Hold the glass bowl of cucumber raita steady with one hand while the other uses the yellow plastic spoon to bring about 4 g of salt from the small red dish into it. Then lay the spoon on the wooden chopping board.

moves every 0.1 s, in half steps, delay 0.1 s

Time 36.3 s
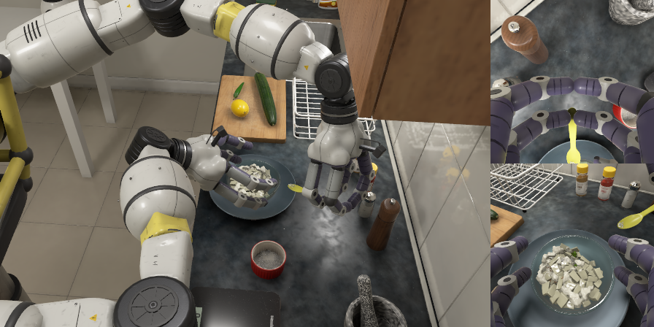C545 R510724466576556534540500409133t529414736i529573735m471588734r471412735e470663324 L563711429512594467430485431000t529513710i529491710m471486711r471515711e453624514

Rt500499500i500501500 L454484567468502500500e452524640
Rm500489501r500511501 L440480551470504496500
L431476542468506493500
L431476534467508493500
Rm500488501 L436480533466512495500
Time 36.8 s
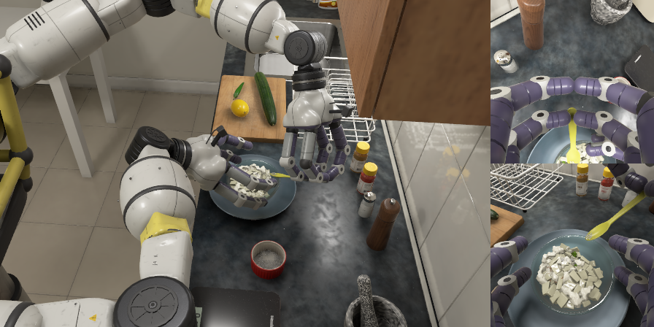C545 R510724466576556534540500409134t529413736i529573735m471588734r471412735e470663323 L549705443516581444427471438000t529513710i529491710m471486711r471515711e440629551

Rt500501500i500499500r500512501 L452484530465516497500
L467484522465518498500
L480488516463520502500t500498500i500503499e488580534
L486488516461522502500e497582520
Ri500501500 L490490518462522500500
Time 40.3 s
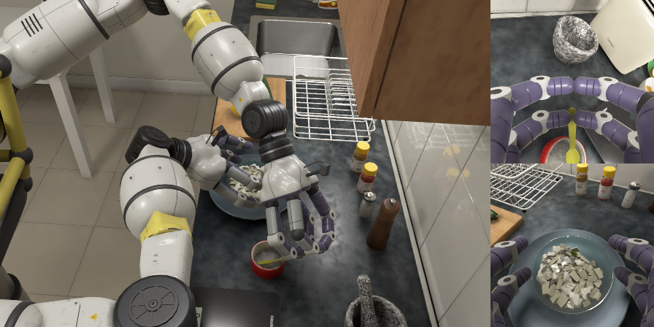C545 R510724467576556533540500408134t529414736i529573735m471589734r471412735e470662324 L543717393535563430443455431000t529513710i529491711m471486711r471515711e444621536

L496524501503508510500t500499499
L499518504505510510500
Ri500499500m500488501 L502512507503510510500i500501498
Rt500501500 L503508510502510507500
L502504511499510502500i500501499
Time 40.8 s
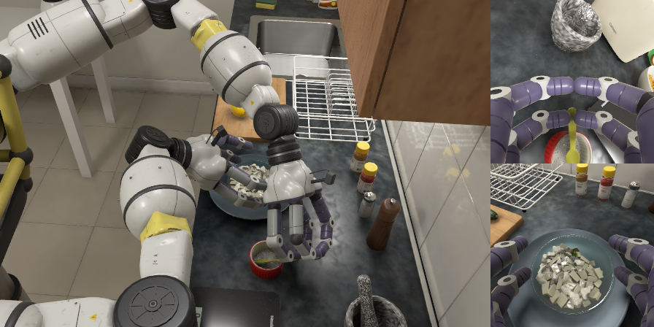C545 R510724466576556533540500408134t529413736i529573735m471588734r471412735e470663324 L542723394524567430441453435000t529513710i529491710m471486711r471515711e447631538

L504500512499510497500
Ri500501500 L504494514496510494500
Rt500499500m500489501 L502488513496510492500
L502486511498506489500i500502499
L506488502505502491500
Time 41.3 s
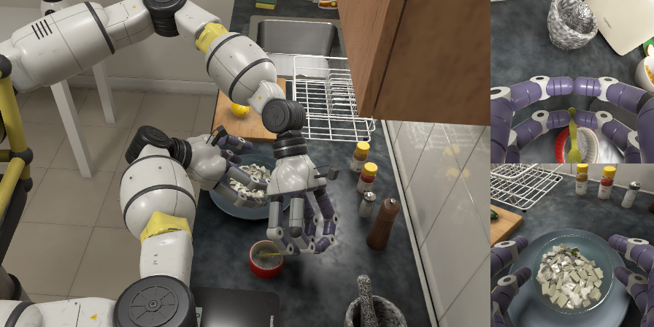C545 R510724467576556533540500408134t529414736i529573735m471589734r471412735e470663324 L543721397520565427433454441000t529513710i529490710m471486711r471515711e448639542

L507494492516498497500
Rt500501500i500499500m500488501 L512500483527492503500
Rr500512501 L515506480533488507500
L515510480537488510500
L516512478538488511500e511414362
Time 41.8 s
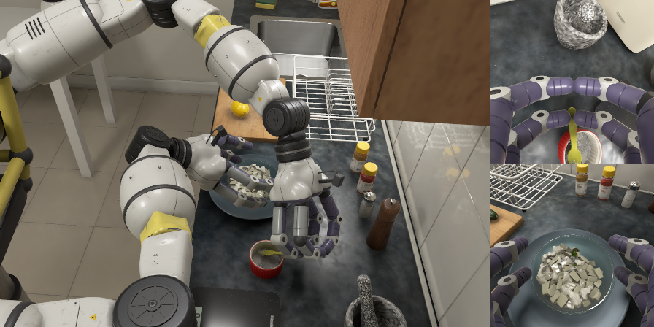C545 R510724467576556533540500408134t529414736i529573735m471589734r471412735e470663324 L546722395522577440436465431000t529513710i529490710m471486711r471515711e449627531

Ri500501500r500511501 L513508479538486511500e508428361
Rt500499500 L511500480535488508500e505446375
Rm500489501 L509488486528488505500t500498499i500503499e498456402
L506476489518490502500e492460430
L502474494511492499500
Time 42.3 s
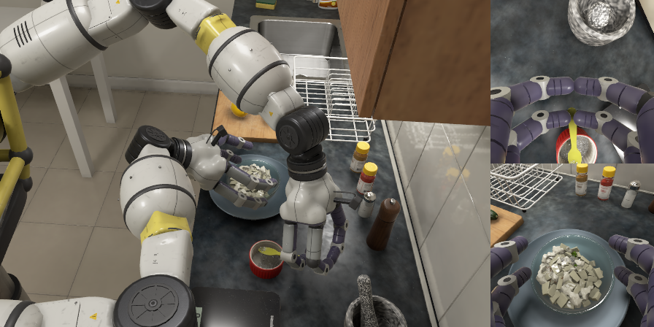C545 R510724467576556533540500408134t529414736i529574735m471589734r471412734e470662324 L548723392519592465446480418000t529513710i529491710m471486711r471515711e451613502

Ri500499500m500488501 L501478498507496498500
Rt500501500 L501488498i500502499
hold
hold
Lt500499499
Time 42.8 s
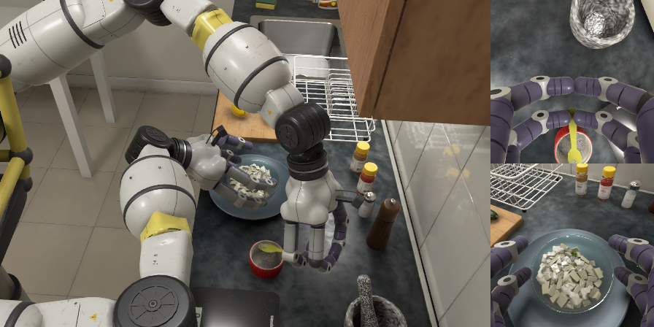C545 R510724467576556533540500408134t529414736i529573735m471588734r471412735e470662324 L548719391521593469448483416000t529513710i529491710m471486711r471515711e449608496

Rt500499500i500501500
Rm500489501 L502500501
L506498506503502499500t500499500
L514496513504506499500
Ri500499500m500488501 L524490523508512501500
Rt500501500 L531488532511516499500
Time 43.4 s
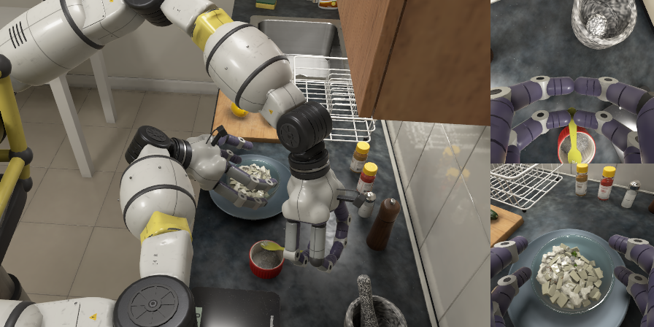C545 R510724466576556533540500408135t529413736i529574735m471589734r471412735e470662324 L550718392521593470447485417000t529513710i529491710m471486711r471515711e450609496

Rr500512501 L538488538513520498500
L537490540515520499500
Rr500511501 L537490540515518501500
Rt500499500i500501500 L534488541515518501500
Rm500489501 L527492550511516499500
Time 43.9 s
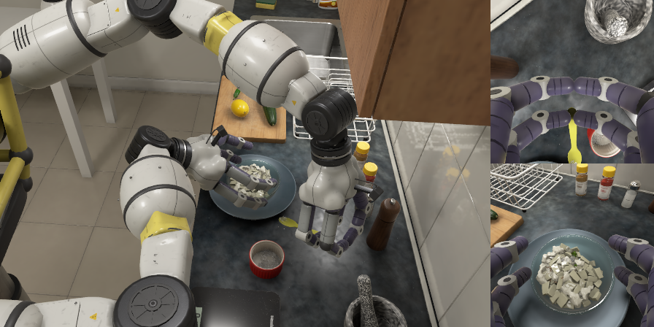C545 R510724467576556533540500408133t529414736i529573735m471588734r471412735e470662324 L559715403516596477433494426000t529513710i529491710m471486711r471515711e453616493

L522490560504512499500e500504519
L509490577493504502500e493498563
Ri500499500m500488501 L497490588484498503500e488500602
Rt500501500r500512501 L489490600477496505500e482506627
L482488602473496505500e476514638
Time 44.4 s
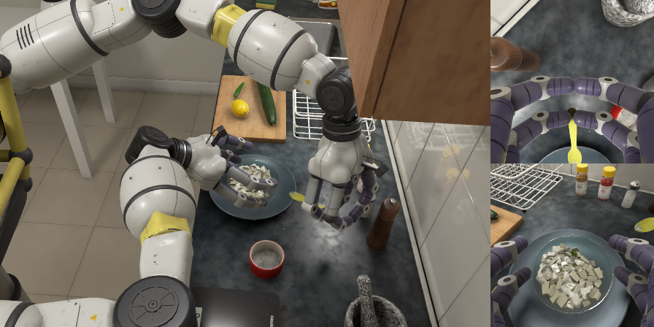C545 R510724466576556533540500408135t529413736i529574735m471588734r471412735e470663324 L563712420513596475427492432000t529513710i529491710m471486711r471515711e453618503

L473486592469498504500e465518645
L459486575470500502500
Ri500501500r500511501 L444480557469502498500
Rt500499500m500489501 L434478545468506493500i500501499
L429476539467508493500
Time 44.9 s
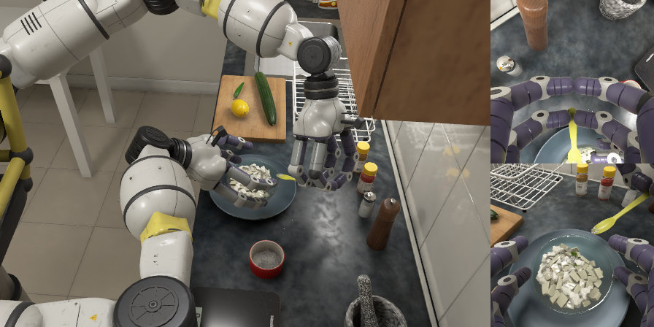C545 R510724466576556533540500408133t529414736i529573735m471588734r471412735e470663324 L554708440513587453428476435000t529513710i529491710m471486711r471515711e443621540

L433478536466510495500e436548620
L447480531465512497500i500502499
Rt500501500i500499500m500488501 L461482522465516498500
Rr500512501 L476486521462520500500
L485490520461522502500
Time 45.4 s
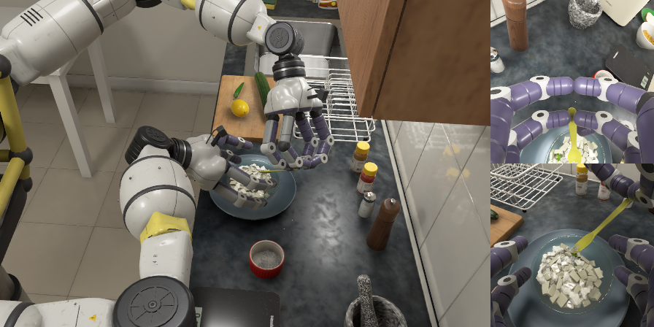C545 R510724466576556533540500408134t529413736i529573735m471588734r471412735e470663324 L539701448514569429421465450000t529513710i529490710m471486711r471515711e428633569

L487490519461522502500
Ri500501500r500511501 L490490518461522502500
Rt500499500m500489501 L492492516464520500500
L495494515468518500500e510564495
L502494507478510501500e514542490
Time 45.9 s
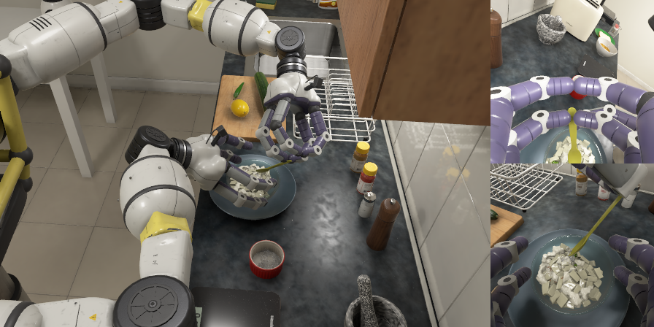C545 R510724467576556533540500408134t529414736i529573735m471588734r471412735e470663324 L535697452500544410414455478000t529513710i529491710m471486711r471515711e427655575

L516492497489504501500
Rt500501500i500499500m500488501 L537488483500498500500
Rr500512501 L558486471508494501500e540470452
L572480457514492503500
L573482442516492501500
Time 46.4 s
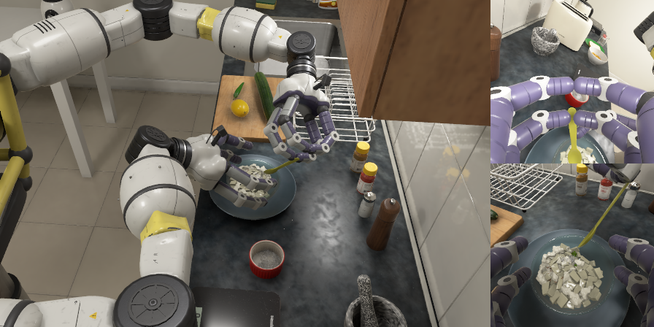C545 R510724467576556533540500408134t529414736i529573735m471588734r471412735e470662324 L542694451497538407413453484000t529513710i529491710m471486711r471515711e433658568

Ri500501500r500511501 L564488425516494503500
Rt500499500m500489501 L550502409517498506500
L538508395514502507500e555472394
L528512387514504507500
L510512389512506502500
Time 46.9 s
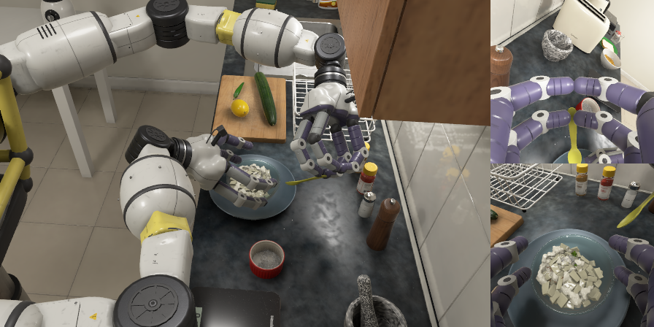C545 R510724467576556533540500408134t529414736i529574735m471588734r471412735e470663324 L556693431495549413416451477000t529513710i529491710m471486711r471515711e449651543

Rt500501500i500499500m500488501r500512501 L489512397510508497500
L464510403504510493500
L445508407499510489500t500498499i500503499e497486503
L434508410496512486500
L432506415497514484500
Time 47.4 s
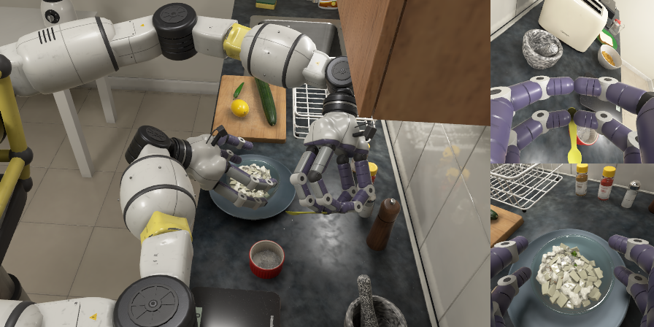C545 R510724467576556533540500408133t529414736i529573735m471588734r471412735e470663324 L551697405488554417413454483000t529513710i529491710m471486711r471515711e455649527

Rt500499500i500501500m500489501r500511501 L430508415496514486500i500502499
L433512418496514488500t500499499
L445520439491512489500e500518506
L461528461487512489500
Ri500499500r500512501 L478536490481510494500
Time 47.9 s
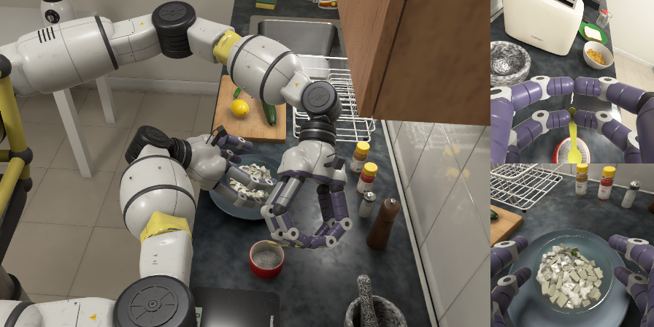C545 R510724466576556533540500408135t529414736i529574735m471588734r471412735e470663324 L534700384485553417406466495000t529513710i529491710m471486711r471515711e455649529

Rt500501500m500488501 L490542509480508497500
L498542518482504498500
L501534515487500500500
L504528512497494503500
Rt500499500i500501500m500489501 L513524513508488507500
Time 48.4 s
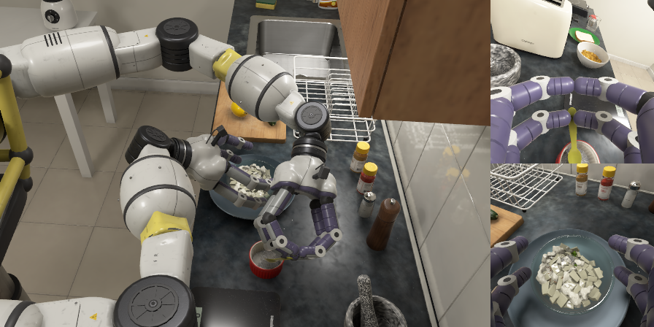C545 R510724467576556533540500408133t529414736i529573735m471588734r471412735e470662324 L531709385483543411405470504000t529513710i529491710m471486711r471515711e454664534

Rr500511501 L516520514515486512500e497460501
L521516513519484513500
L520518515521484512500
Ri500499500r500512501 L519516517518484508500
Rt500501500m500488501 L512508519511488504500
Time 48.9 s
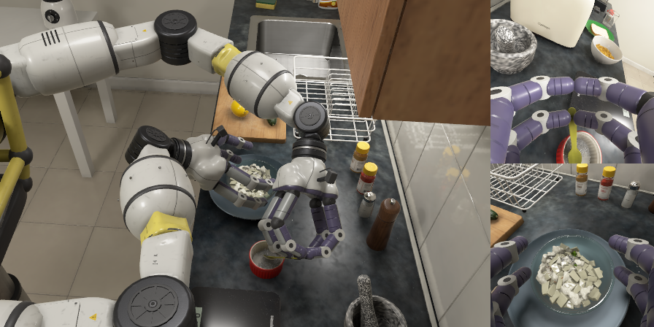C545 R510724467576556533540500408135t529413736i529574735m471588734r471412735e470662324 L535715388489551415409461488000t529513710i529491710m471486711r471515711e454657534

L506500519505494498500
L501494509503496492500
L501492496507496492500i500501499
Rt500499500i500501500m500489501 L502500482520494496500
Rr500511501 L507510473532490500500
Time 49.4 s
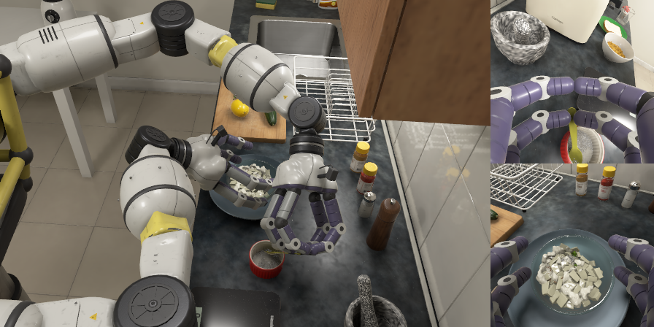C545 R510724467576556533540500408133t529414736i529573735m471588734r471412735e470662324 L537715391496557418409464479000t529513710i529491710m471486711r471515711e452651536

L509514467537488502500
L510518470539488503500e508398401
Rr500512501 L511518474542488502500i500502499e506404390
Rt500501500i500499500m500488501 L509518474542488502500e502416384
L507514475540486501500e498424383
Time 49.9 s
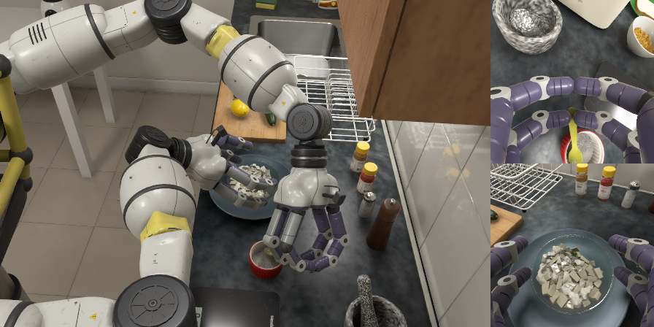C545 R510724467576556533540500408135t529413736i529574735m471588734r471412735e470662324 L540720385501578437413470461000t529513710i529490710m471486711r471515711e454630517

L506508481536486500500e493434392
L503494486528488499500
L499480491520488498500
Rt500499500i500501500m500489501 L497476497511490498500
Rr500511501 L498480499507494498500
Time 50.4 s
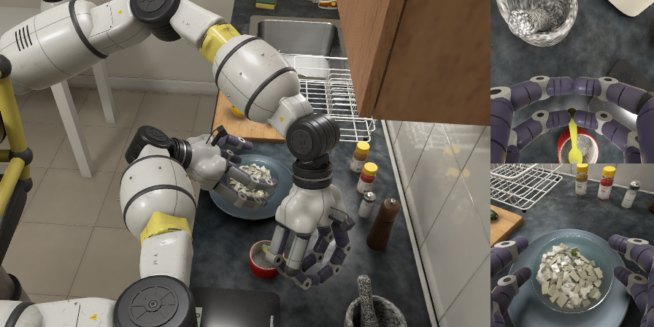C545 R510724467576556533540500408133t529414736i529573735m471588734r471412735e470663324 L541721382506591460418481445000t529513710i529491710m471486711r471515711e453616494

L499492497
L501498498
hold
Rt500501500i500499500r500512501
Rm500488501
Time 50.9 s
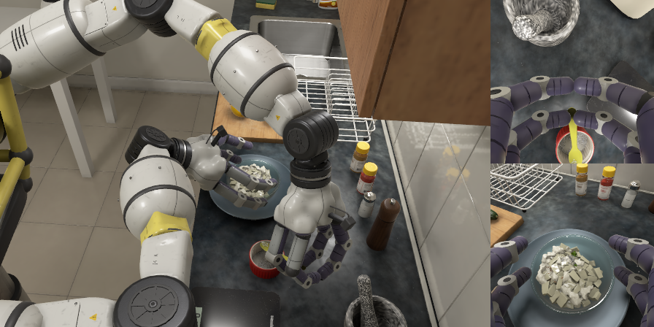C545 R510724466576556533540500408135t529413736i529574735m471588734r471412735e470663324 L541719382508593463420484443000t529513710i529491710m471486711r471515711e452613492

L502500501501500498500
L509498511503498499500
Ri500501500m500489501 L518494523504498499500
Rt500499500r500511501 L533490541509496499500
L544490555513496498500
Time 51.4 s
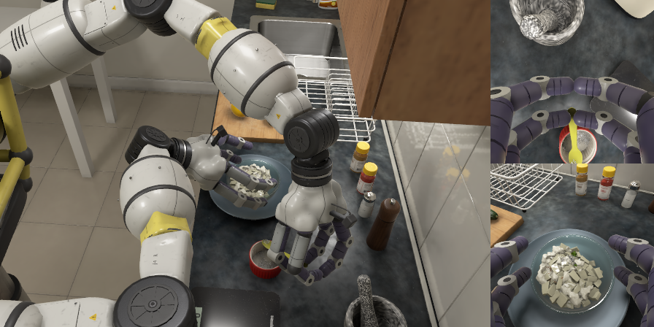C545 R510724466576556533540500408133t529414736i529573735m471588734r471412735e470663324 L543718384509593465420485442000t529513710i529491710m471486711r471515711e451613492

L552488564514496496500
L554488569516494497500e506514494
Rt500501500i500499500r500512501 L552488571516494497500
Rm500488501 L550488570514494496500
L542490576510494497500
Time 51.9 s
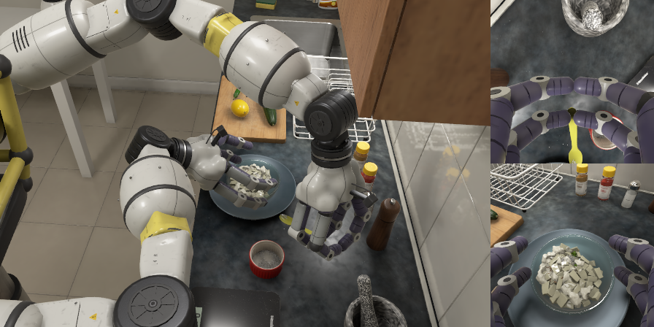C545 R510724467576556533540500408134t529414736i529574735m471588734r471412735e470662324 L556715401512596476422493437000t529513710i529491710m471486711r471515711e453615491

L528490584503494499500e500508549
Rm500489501 L511488592491494501500e497514596
Rt500499500i500501500r500511501 L497488596482494504500e488514623
L485490599475494506500e478514632
L480490595473496505500e471518634
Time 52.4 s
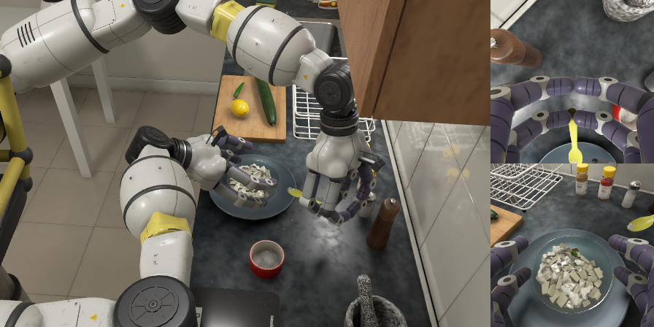C545 R510724467576556533540500408133t529414736i529573735m471588734r471412735e470662324 L562712423513596474426492433000t529513710i529491710m471486711r471515711e452618507

L468488586472498503500i500503499e462522641
Rt500501500i500499500r500512501 L454484571468502500500e453522643
Rm500488501 L439480553469504498500
L431478542468506493500i500502499
L428476537467508493500
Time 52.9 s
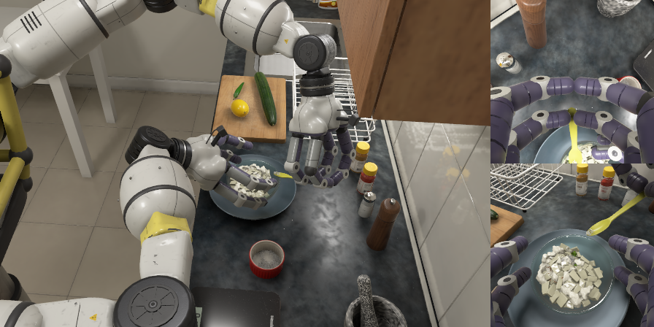C545 R510724466576556533540500408134t529414736i529573735m471588734r471412735e470663324 L552708442513586451426476437000t529513710i529491710m471486711r471515711e441621544

Rm500489501 L433478534466510495500
Rt500499500i500501500 L450482529465514497500e454572590
Rr500511501 L467486522463518498500e472582564
L481488519461522502500
L485490518461522502500
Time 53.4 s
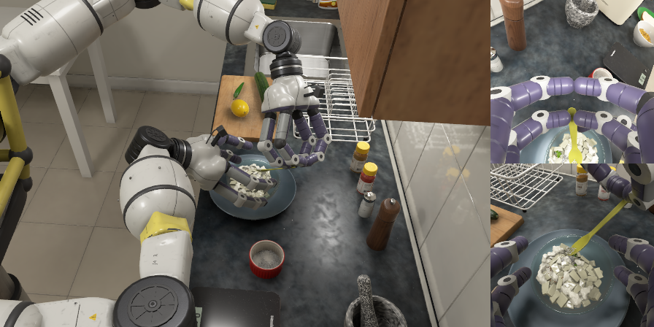C545 R510724466576556533540500408134t529414736i529573735m471588734r471412735e470663324 L538701449514568428419466452000t529513710i529491710m471486711r471515711e426635571

Ri500499500r500512501 L490490518461522502500
Rt500501500m500488501 L489490520462522500500
L492492518466518499500i500501499
L495496515470516500500
L505494504480510502500
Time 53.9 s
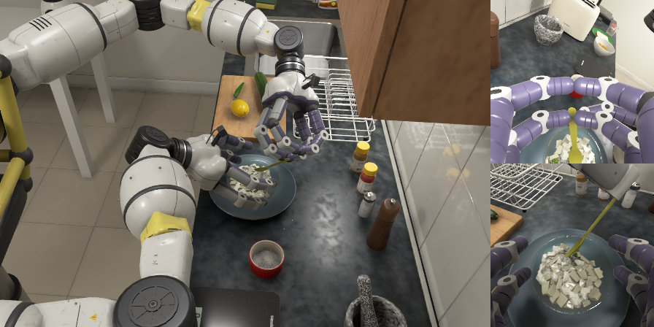C545 R510724467576556533540500408134t529414736i529573735m471588734r471412735e470663324 L534697454499543410413456480000t529513710i529491710m471486711r471515711e426656576

Rt500499500i500501500m500489501 L522494493e523508476
Rr500511501 L545486480502496501500
L564480469511492499500
L573482455515492501500
L571486440516492501500
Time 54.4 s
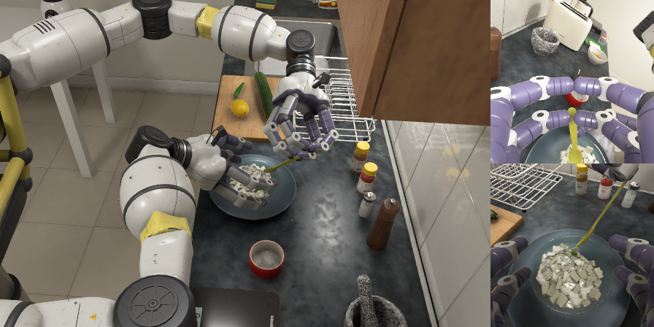C545 R510724467576556533540500408134t529413736i529573735m471588734r471412735e470662324 L542694452497538408412454484000t529513710i529491710m471486711r471515711e433658569

Rt500501500i500499500r500512501 L561496421516496503500i500502499e557462414
Rm500488501 L549504407517500506500e560462398
L539510393516502508500e556472392
L529512390514502507500e552480393
Ri500501500m500489501 L513514394511498504500e535478421
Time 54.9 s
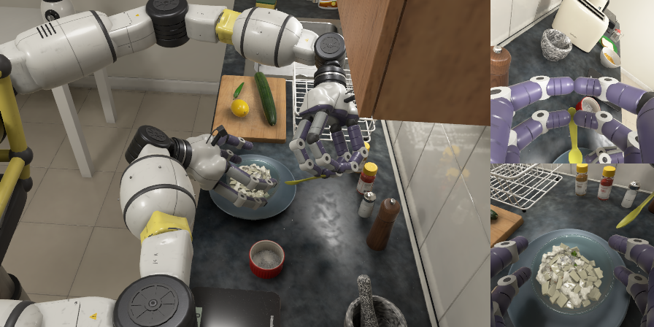C545 R510724467576556533540500408133t529414736i529573735m471588734r471412734e470662324 L556693432495549413415452478000t529513710i529491710m471486711r471515711e449650544

Rt500499500r500511501 L499516404511494499500e513478462
L481514415510488495500e491470508
L468514421507482492500e479464537
L458514426506480489500e474458546
Rt500501500i500499500r500512501 L453514427504482489500e474456538
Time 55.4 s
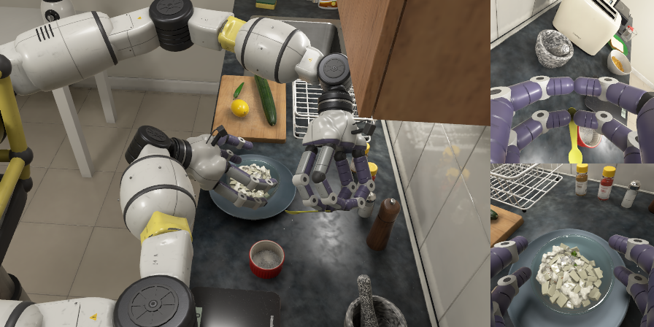C545 R510724466576556533540500408134t529414736i529574735m471588734r471412735e470663324 L554698407499557418417454469000t529513710i529491710m471486711r471515711e452645534

Rm500488501 L453514429504484489500
L454518431503484491500
L457522445499488489500
Ri500501500m500489501 L464528464494494487500
Rt500499500 L470536488487500487500
